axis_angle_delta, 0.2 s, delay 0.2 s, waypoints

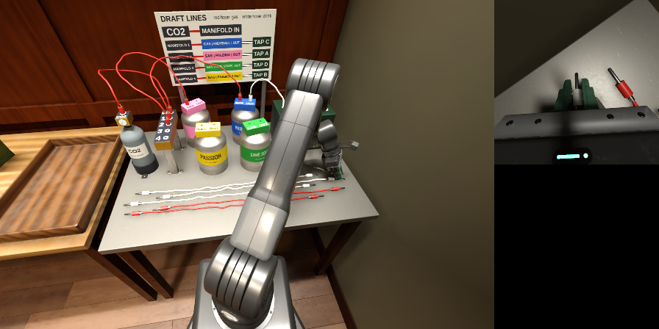R 508 -428 22, -22 -46 -86, -90 43 0, 15. Base. Head -2 45. Camera -88 -4 697, 71 -3 -71, -4 -100 0

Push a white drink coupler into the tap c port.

position: -0.2 -0.2 -0.5; rotation: 0.61 -0.21 0.77 0.5; gripper: 0.8
base: 0.0 0.0 0.0
head: 0.4 0.0
